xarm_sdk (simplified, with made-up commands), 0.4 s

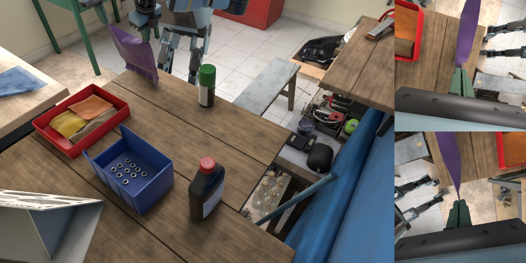R 445 -104 247, -3 17 -99, 96 -27 -7, 2. L 506 119 245, -14 -22 -96, -96 27 7, 2. Base. Camera 1281 628 750, -61 -24 -75, -36 93 -1
right.set_servo_cartesian([445.0, -104.5, 247.4, -175.8, -8.8, 73.4])
right.set_gripper_position(14)
left.set_servo_cartesian([506.5, 119.3, 245.0, 175.6, -14.6, -104.8])
left.set_gripper_position(14)
base.move(0.0, 0.0, 0.0)

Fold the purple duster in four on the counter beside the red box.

right.set_servo_cartesian([477.7, -113.8, 224.6, -173.7, -8.9, 73.1])
right.set_gripper_position(0)
left.set_servo_cartesian([539.3, 109.8, 221.6, 173.6, -14.4, -104.3])
left.set_gripper_position(6)
base.move(0.0, -0.1, 0.0)
